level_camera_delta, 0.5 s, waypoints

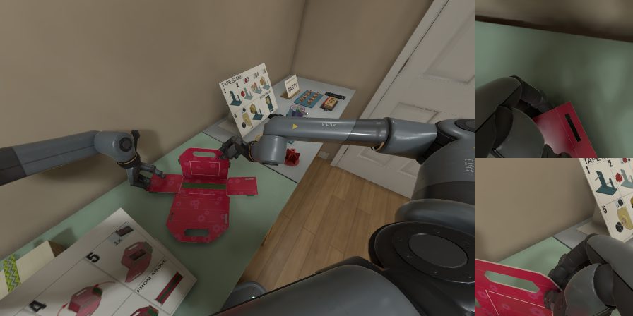R -59 417 408, -71 70 -1, -2 0 100, 0, tips 18 46 120, 25 59 124, 6 59 123, -14 43 56. L -323 525 385, 63 77 14, 75 -64 17, 34, tips 17 -22 123, 26 -72 125, 6 -72 125, -13 -40 67. Base. Head -16 46. Camera 565, 0 72 69, 100 0 0

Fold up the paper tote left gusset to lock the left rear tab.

R493505500500500492500t501514494i499491496m500493497r500500500 L500500501500500500499t500500500i500500500m500500500r500500500 B500500500
